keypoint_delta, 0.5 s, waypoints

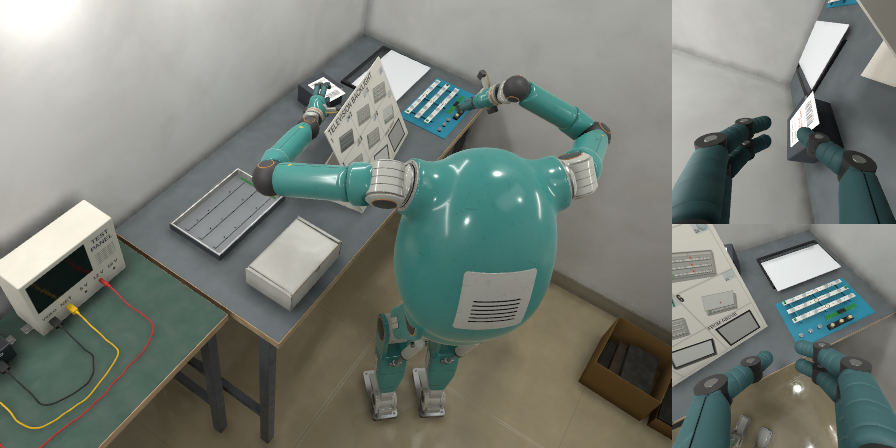R 508 1167 1502, -35 75 56, 84 0 54, 23, tips 0 -21 145, 12 20 146, -12 20 146. L 78 1246 1614, 24 17 96, 21 95 -22, 27, tips 0 23 145, 12 -22 147, -12 -22 147. Base. Camera 1386, 7 76 65, 100 -9 0

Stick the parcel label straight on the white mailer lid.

R500500500496500497504500502t500500500i500500500m500500500 L516550520501497501503505499t500500500i500500500m500500499
